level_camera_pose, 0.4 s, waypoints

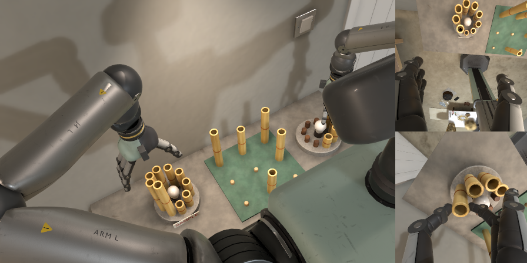R 374 981 834, 0 100 0, -27 0 -96, 25, tips 0 -24 145, 23 84 143, 0 19 146, -23 78 145. L -222 659 422, 0 100 0, 90 0 45, 126, tips 0 76 145, 23 -74 147, 0 -74 147, -23 -74 147. Base. Camera 1953, -12 78 61, 99 15 0
R593745458500600500473500404025t500500500i500500500m500500500r500500500 L445665356500600500590500545126t500500500i500500500m500500500r500500500 B500500500

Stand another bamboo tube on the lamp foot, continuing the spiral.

R593746458500600500473499404027t500499500i500500499m500501500
